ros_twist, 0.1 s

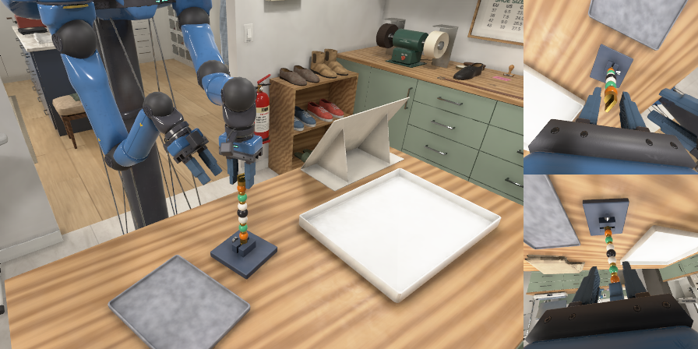R 554 -148 242, 67 15 -73, -22 98 0, 42. L 650 -127 255, 0 0 -100, -97 -26 0, 35. Base. Camera 1186 -654 730, -57 64 -52, 75 66 0

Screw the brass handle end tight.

right_twist: {linear: {x: 0.000, y: 0.000, z: 0.000}, angular: {x: 0.00, y: 0.00, z: 0.00}}
right_gripper: {position: 0.042}
left_twist: {linear: {x: 0.000, y: 0.000, z: -0.003}, angular: {x: 0.00, y: 0.01, z: 1.05}}
left_gripper: {position: 0.012}
cmd_vel: {linear: {x: 0.000, y: 0.000}, angular: {z: 0.00}}
